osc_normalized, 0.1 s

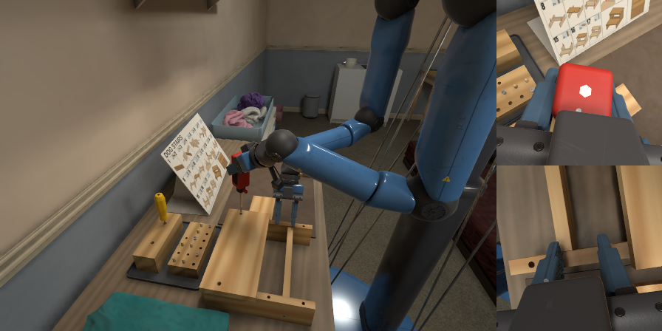R 322 70 97, -1 53 -85, 100 1 -1, 40. L 479 58 278, 59 -51 -63, -65 -76 0, 46. Base. Camera 325 693 681, 16 -84 -52, -98 -19 0

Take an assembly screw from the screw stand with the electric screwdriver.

[0.000, 0.000, 0.000, 0.000, 0.000, 0.000, 0.16, -0.001, 0.003, -0.005, 0.000, 0.000, 0.000, 0.23, 0.000, 0.000, 0.000]
